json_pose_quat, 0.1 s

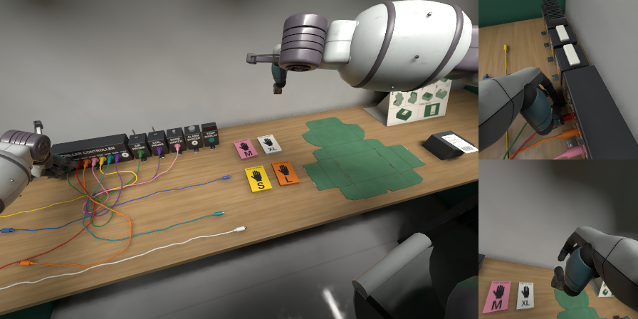R 661 -420 369, 29 -19 -94, 77 -53 35, 6, tips 24 40 133, 26 78 136, 9 54 93. L 967 369 35, 33 -40 -86, -14 -92 37, 0, tips 24 -45 133, 28 -71 136, 9 -56 79. Base. Head -27 47. Camera 181 -36 655, 61 -31 -73, -45 -89 0
{"right": {"position": [0.661, -0.420, 0.369], "rotation": [0.156, 0.870, 0.460, 0.083], "gripper": 0.006, "thumb": [0.024, 0.040, 0.133], "index": [0.026, 0.078, 0.136], "middle": [0.009, 0.054, 0.093]}, "left": {"position": [0.967, 0.369, 0.035], "rotation": [0.200, 0.963, -0.036, 0.178], "gripper": 0.000, "thumb": [0.024, -0.045, 0.133], "index": [0.028, -0.071, 0.136], "middle": [0.009, -0.056, 0.079]}, "base": [0.000, 0.000, 0.000], "head": [-0.470, 0.821]}

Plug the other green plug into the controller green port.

{"right": {"thumb": [0.023, 0.039, 0.133], "index": [0.026, 0.077, 0.136]}, "left": {"position": [0.968, 0.368, 0.035], "rotation": [0.200, 0.963, -0.037, 0.178], "gripper": 0.001, "thumb": [0.029, -0.068, 0.119], "index": [0.032, -0.049, 0.121], "middle": [0.009, -0.057, 0.078]}}
